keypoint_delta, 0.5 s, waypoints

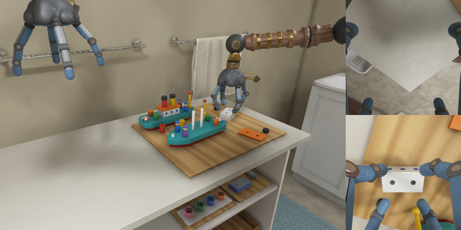R 265 429 1047, 0 100 -1, -97 0 -26, 84, tips 0 -51 179, 52 0 179, 0 52 179, -52 0 179. L -316 153 680, 0 100 0, 85 0 53, 195, tips 0 110 179, 110 0 179, 0 -110 179, -110 0 179. Camera 501, 0 42 91, 100 0 0

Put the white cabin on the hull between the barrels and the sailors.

R499533501496500499504500502t500500500i499500500m500500500r500500500 L499500500501501500501501499
